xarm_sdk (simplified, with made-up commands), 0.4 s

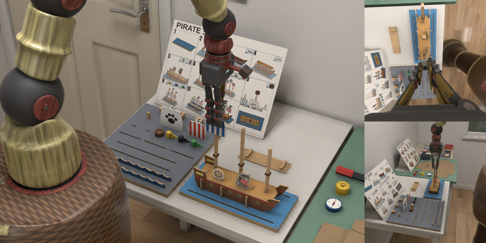R 525 -85 245, -2 -1 -100, -98 -21 2, 15. Base. Camera -508 -922 1207, 59 55 -59, 67 -74 -2
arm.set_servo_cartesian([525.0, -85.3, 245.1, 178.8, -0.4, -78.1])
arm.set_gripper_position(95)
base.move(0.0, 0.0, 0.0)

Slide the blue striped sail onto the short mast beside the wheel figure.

arm.set_servo_cartesian([524.0, -85.7, 195.3, 178.8, -0.4, -78.1])
arm.set_gripper_position(68)
base.move(-0.1, 0.0, 0.0)
